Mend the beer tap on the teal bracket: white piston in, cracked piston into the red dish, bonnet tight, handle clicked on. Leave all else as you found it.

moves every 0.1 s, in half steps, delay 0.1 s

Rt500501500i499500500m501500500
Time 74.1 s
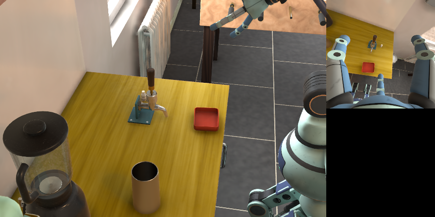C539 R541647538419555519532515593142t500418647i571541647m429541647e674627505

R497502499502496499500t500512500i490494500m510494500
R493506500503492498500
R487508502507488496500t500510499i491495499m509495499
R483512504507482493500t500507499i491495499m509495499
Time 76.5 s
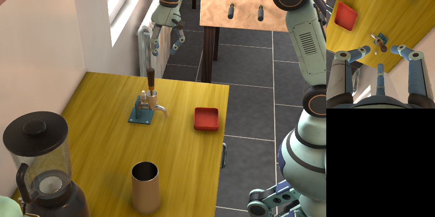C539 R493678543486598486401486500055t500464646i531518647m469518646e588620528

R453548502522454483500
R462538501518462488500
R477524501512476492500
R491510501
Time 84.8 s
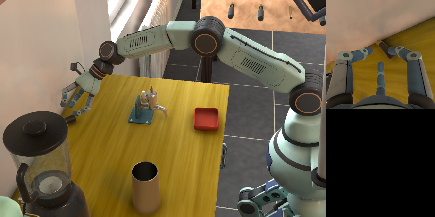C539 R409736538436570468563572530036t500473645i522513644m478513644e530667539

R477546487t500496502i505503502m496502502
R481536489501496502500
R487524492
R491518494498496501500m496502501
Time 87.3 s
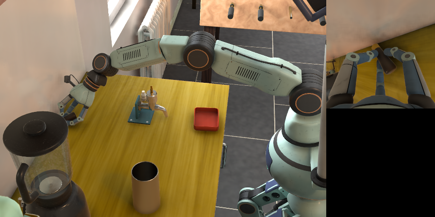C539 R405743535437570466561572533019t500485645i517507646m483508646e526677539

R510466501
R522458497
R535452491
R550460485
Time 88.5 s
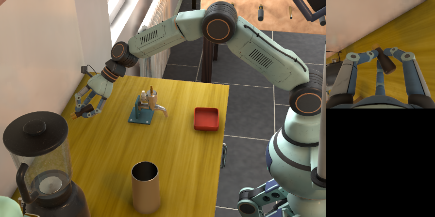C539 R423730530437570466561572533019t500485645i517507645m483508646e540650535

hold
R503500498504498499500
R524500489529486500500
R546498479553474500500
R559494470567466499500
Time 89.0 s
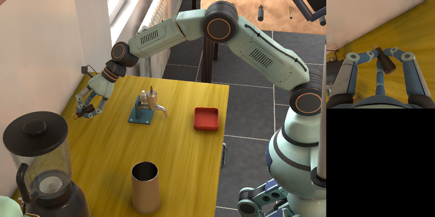C539 R427731529439574472558566547019t500485645i517507645m483508646e543645532

R562496470568464493500
R562498470567460489500t500513493i472491482m528488482
R560498471565460485500
R560498471565460483500
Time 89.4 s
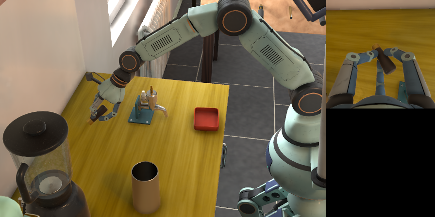C539 R439730524446584493544536582019t500485645i517507645m483508646e549638525

R560498471563460479500m527489483
R560498471561458476500
R560500471559458470500
R559504473557460466500
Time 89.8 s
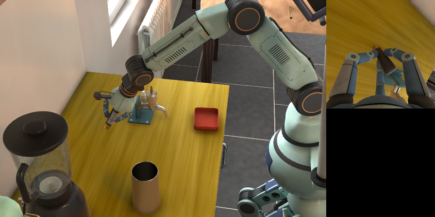C539 R454730517458588522513482598019t500485645i516508645m483508646e555633515

R557512474555460463500
R546526479553460460500
R534540482550462459500
R518542488535474469500t500512494m528490483
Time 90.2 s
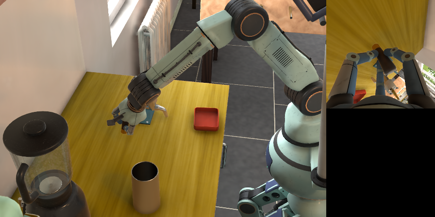C539 R465734513472584546475447581019t500485645i516508645m483508646e551637507

R508534494518488483500
R503518501506496494500
hold
hold
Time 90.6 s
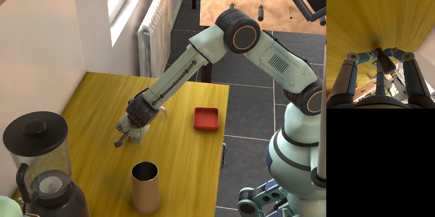C539 R467740512477581554462441571019t500485645i517508645m483508646e548640504

Ri471491482m528490482
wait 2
R500502500
R500508500499500498500
R500510500
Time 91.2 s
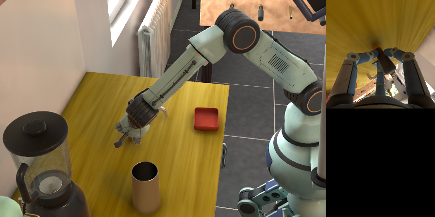C539 R467740512477581554462441571019t500485645i516508645m483508646e548640504

R500510500t500511495i472491482m529490482
R500498500
hold
R500500500
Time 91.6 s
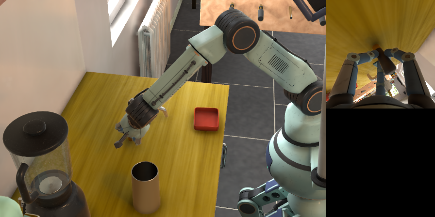C539 R467741512477581554462442572019t500486645i516509645m482509646e548641504

Rt500509495m530489481
Ri471491482
hold
Rt500505498i485495492m516494492
R500502500t500500501i500499500m501500500
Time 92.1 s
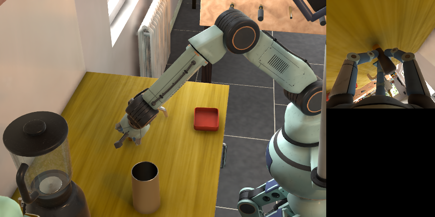C539 R467741512477581554462442572019t500486644i516509645m482509646e548641504

Rt500498500i502501500m498501500
Rt500496500i503502500m497502500
Rt500487501i508505500m492505500
Rt500480501i516510500m484510500
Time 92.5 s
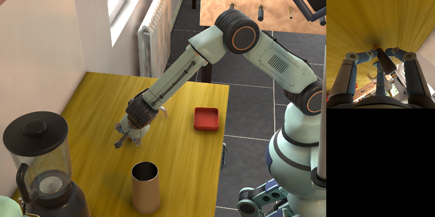C539 R467741512477581554462442572030t500480645i521511646m478512646e548641504

Rt500483501i512507500m489508500
Ri507504500m494504500
hold
hold
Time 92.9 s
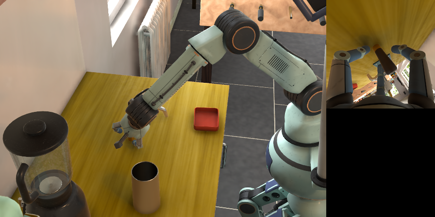C539 R467741512477581554462442572058t500463646i532518646m467519646e548641504

hold
hold
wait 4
R501486494
R505468489
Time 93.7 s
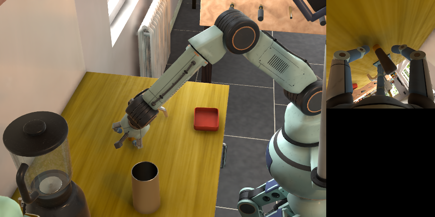C539 R467740512477581554462442572059t500463646i532518646m467519646e548640504

R505448489
R503430491497504502500
R501418494487522509500
R502414499475542517500
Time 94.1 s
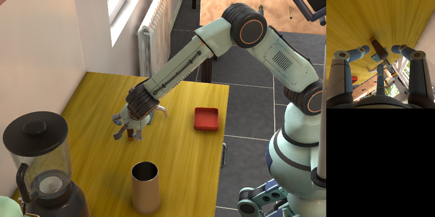C539 R468728510477582553465443574059t500463646i532518646m467519646e552636505

R505414511470552520500
R512422528470554520500
R520440551470558520500
R531464571472558516500
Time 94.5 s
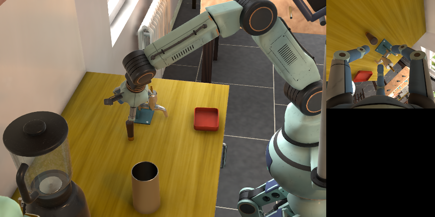C539 R471710515483590539511462592059t500463646i532518646m467519646e561628513

R533480581473556513500
R534486583472558512500
R535496585474560508500
R534506583476560507500
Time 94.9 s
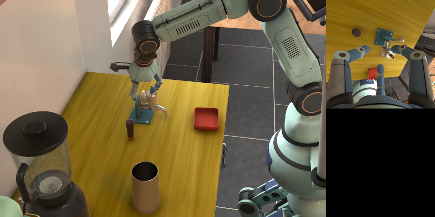C539 R478707530488595527548481586059t500463646i532518646m467519646e567624520

R529510572477560506500
R524510556478560503500
R513506534478562500500
R502502513480562499500
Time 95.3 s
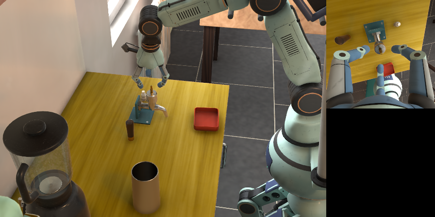C539 R484709545495599512585498553059t500463646i532518646m467519646e570623527

R498502501481562496500
R498500501482558495500
R498500501488536496500
R500500500
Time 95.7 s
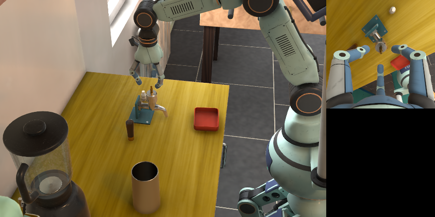C539 R484709545500600500599500517059t500463646i532518646m467519646e566625530

hold
hold
hold
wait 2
R503526498500506500500t500504500i496498500m504498500
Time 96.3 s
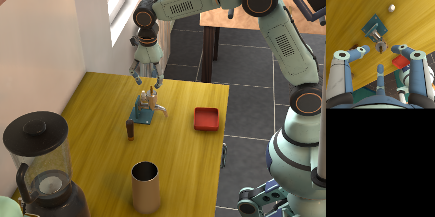C539 R484709545500600500599500517059t500463646i532518646m467519646e566625530

R505552497500510500500
R503562498501512502500t500504500m504498500
R500558500503512501500t500504500i497498500m504498500
R500544500502512499500t500504500i497498500m504498500
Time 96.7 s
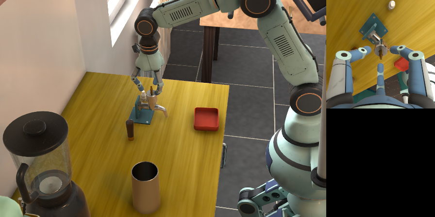C539 R484717544500600500599500510051t500467646i529516646m471517646e565626530

R500532500500510500500t500504500m504498500
R500516500t500504500i497498500m504498500
R503506501500502500500t500504500i497498500m504498500
Rt500504500i497498500m504498500
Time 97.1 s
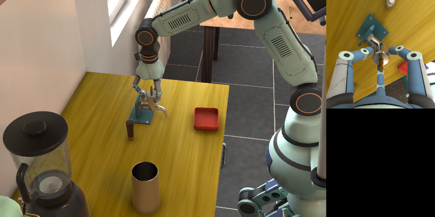C539 R484725544500600500600500504041t500473646i525514646m476514646e562628530

R500500500t500504500i497499500m504498500
Rt500499500i497499500m504498500
Rt500501500i501501500m500499500
Rt500513495i485491493m515491492
Rt500526487i470483482m530483480
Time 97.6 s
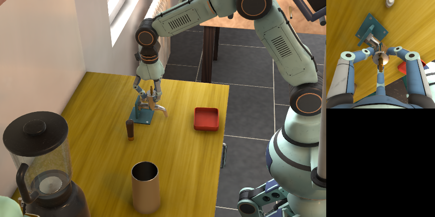C539 R484725544500600500600500503034t500475646i522513646m479512646e562628530

Rt500534480i462478471m539478469
R500498500500492500500
R500498500500480500500t500532481m537478470
R500498500500470500500
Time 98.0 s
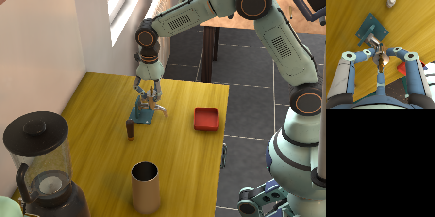C539 R484725544500600500600500508031t500477646i521512645m480512645e562628530

R500498500500464500500
R500498500498452501500
R500498500498438501500
R500498500500416500500
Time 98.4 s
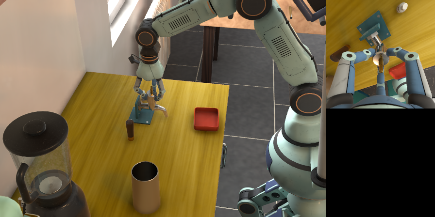C539 R484725544500600500589500545031t500477645i521513645m480512645e563627530

R500498500499400498500
R500498500499390498500
R500498500498390501500
R500498500498388501500
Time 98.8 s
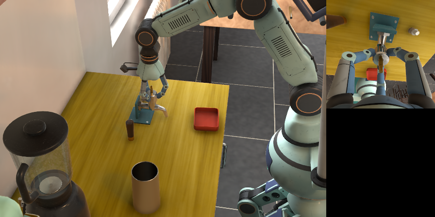C539 R485725544500600500531500595031t500477645i520513645m480512645e563627530

R500498500499390498500
R500498500499390498500
R500498500497388499500
R500498500497388499500i465477472
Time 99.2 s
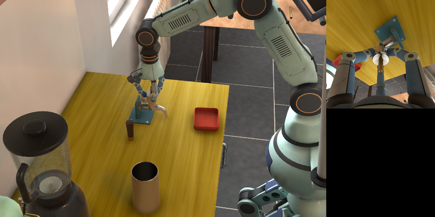C539 R485725544500600500461500592031t500477645i520513645m480512645e563627530

R499498498500390500500
R499496498500388500500
R499496498499388498500
R499498498499388498500
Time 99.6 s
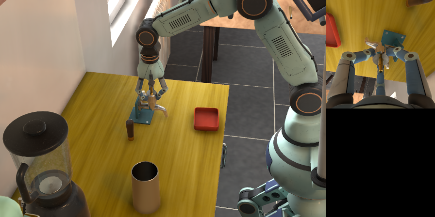C539 R485725545500600501406500534031t500477646i520512645m480512645e563627530

R499496498497388499500
R499496498497390499500
R499496498499386498500
R501496497500390500500
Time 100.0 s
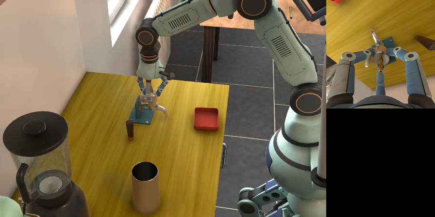C539 R484725545500600500412500453031t500477646i521512645m480511645e563628530

R501496497500390500500
R501496497499390498500
R502496499499388498500
R502496499497388499500
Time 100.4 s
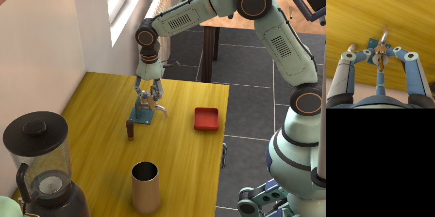C539 R484725545500600500475500403031t500477646i521512645m480511645e562628530

R502496499498388501500
R502496499500390500500
R502496499500390500500
R500496500499390498500
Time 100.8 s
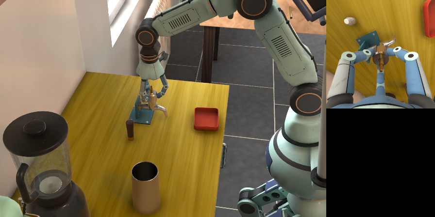C539 R484725544500600500555500417031t500477646i521512645m480512645e563627530

R500496500500398500500
R502496499500434500500
R502496499500476500500
hold
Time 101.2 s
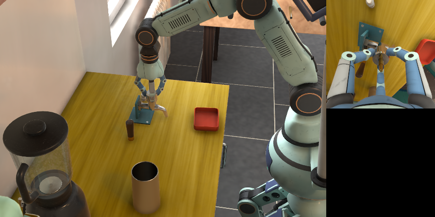C539 R484725544500600500592500461031t500477646i521512645m480512645e563627530

Rt500529483i467478475m535480473
Rt500522489i474483484m528484483
R500496500500502500500t500508497i490494496m510494496
Rt500499500i500501500m499500500
R500498500500502500500t500497500i502501500m498501500
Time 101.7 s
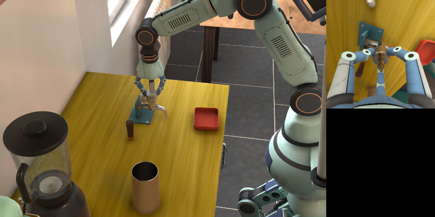C539 R484724544500600500592500461033t500476646i522512646m480512646e563627530

R500498500500510500500t500496500i503502500m496502500
R500500500500546500500t500494500i505503500m494503500
R500500500500582500500i505503500
R500502500502600499500i503502500
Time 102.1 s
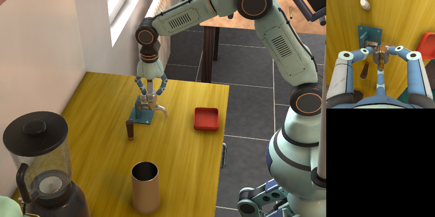C539 R484724544500600500575500434046t500469646i527516646m474515646e563627530

R500500500502606499500
R500500500502606499500
R500500500501602502500
R500502500501604502500
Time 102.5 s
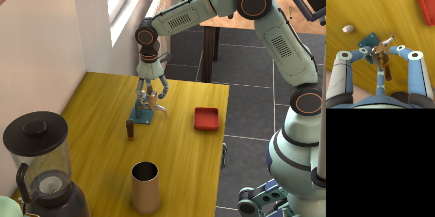C539 R484724544500600500517500401048t500468646i528516646m472516646e562628530

R502500499500606500500
R500500500500602500500
R500500500502604499500
R500500500502604499500
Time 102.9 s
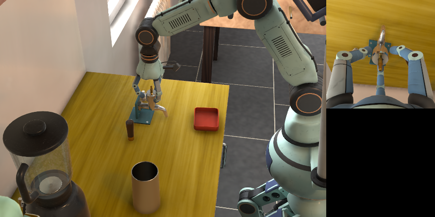C539 R484724544500600500443500418048t500468646i528516646m472516646e563627530

R500500500500606500500
R500500500500606500500
R501500502500604500500
R500500500503604501500
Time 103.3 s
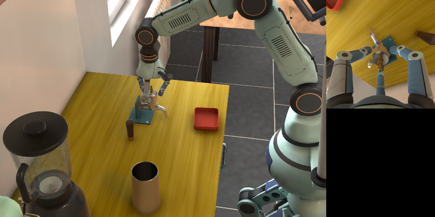C539 R484724544500600500400500492048t500468646i528516646m472516646e563627530

R500500500503604501500
R500500500500604500500
R500500500500606500500
R500502500500604500500
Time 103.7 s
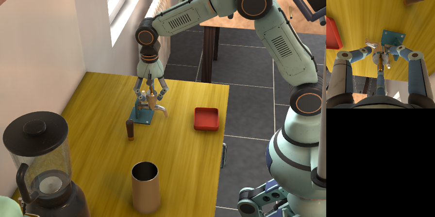C539 R484724544500600500424500565048t500468646i528516646m472516646e563627530

R500502500501604502500
R500500500503606501500
R500498500502604499500
R500500500500606500500
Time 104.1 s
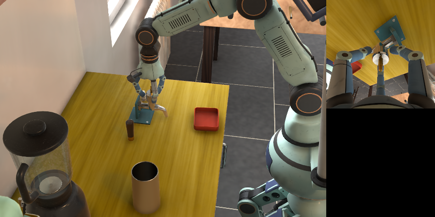C539 R484724544500600500482500598048t500468646i528516646m472516646e563627530

R500502500501596502500
R500500500500562500500
R500500500500524500500
R500500500
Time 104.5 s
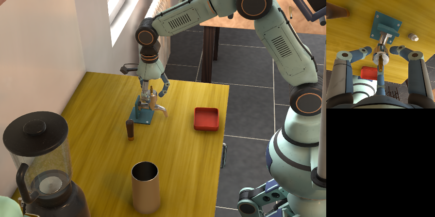C539 R484724544500600500538500593048t500468646i528516646m472516646e563628530

hold
R500500500500498500500t500504500i497498500m504498500
R500500500
R500500500500498500500t500504500m504498500
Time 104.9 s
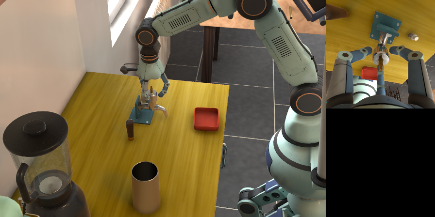C539 R484724544500600500537500593043t500471646i526515646m475515646e563627530

R500500500500496500500t500504500i497498500m504498500
Rt500504501i497498501m504498501
R500500500500498500500t500504501i497498501m504498501
R500500500500490500500t500499500i496498500m499500500
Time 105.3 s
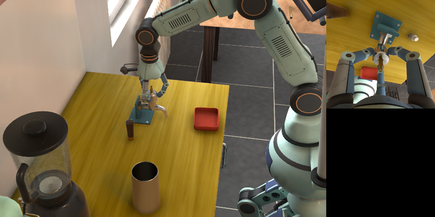C539 R484724544500600500535500593036t500475647i523513647m478513647e563627530

R500500500500454500500i495497500m499500499
R500500500500418500500t500514494i485491492m518490491
R500500500500400500500t500526488i472483482m531482481
R500498500499396498500t500530485i467480476m536480476
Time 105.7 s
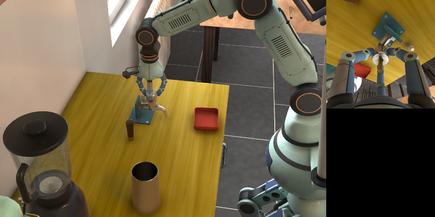C539 R484724544500600501484499599032t500476646i520513646m479512646e563627530

R500498500497396499500t500532482i465478473m538478472
R500498500498394501500t500534480i462477469m540477468
R500496500500396500500
R499496498500398500500
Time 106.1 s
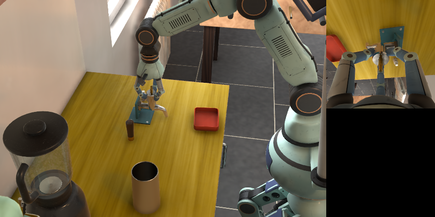C539 R485724544500600500419500559031t500477646i520513646m480512646e563627530

R499496498497396499500
R499496498497396499500
R499496498500398500500
R499496498500396500500
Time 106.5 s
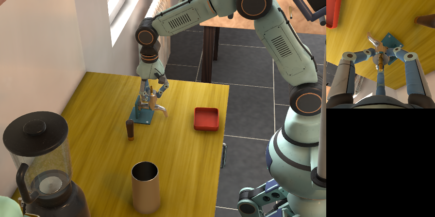C539 R485724545500600500400500495031t500477646i520513646m480512646e563627530

R499496498498396501500
R499494498497396499500
R499494498499396498500
R499494498500394500500
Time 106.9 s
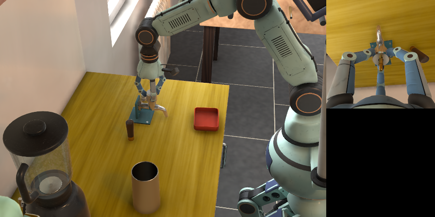C539 R484724545500600500433500426031t500477646i520513646m480512646e563627530

R501494497498396501500
R501494497497396499500
R501494497499398498500
R502494499500396500500
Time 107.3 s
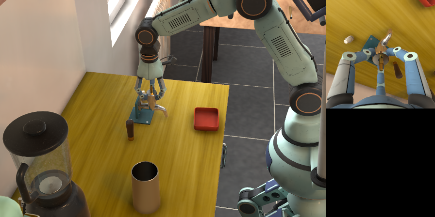C539 R484724545500600500504500400031t500477646i521512646m480512646e563627530

R502494499498394501500
R502492499497396499500
R502492499499394498500
R502492499500404500500
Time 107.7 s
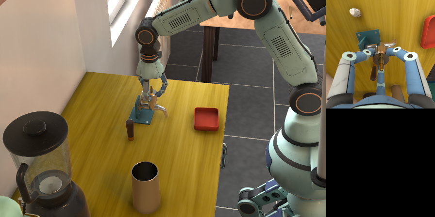C539 R484724545500600500573500432031t500477646i521513646m480512646e563627530

R502492499500440500500
R502494499500480500500
hold
hold
